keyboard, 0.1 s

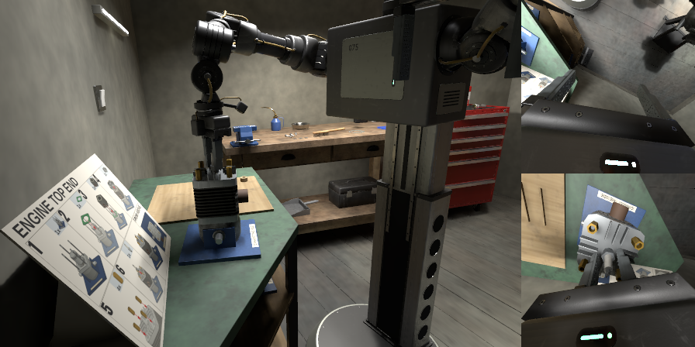R -126 200 747, 0 100 0, 62 0 -78, 31. L 209 -2 356, 0 100 0, 51 0 -86, 110. Base. Camera 425, -1 30 95, 100 4 0

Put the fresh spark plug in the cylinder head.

R> f1 x1
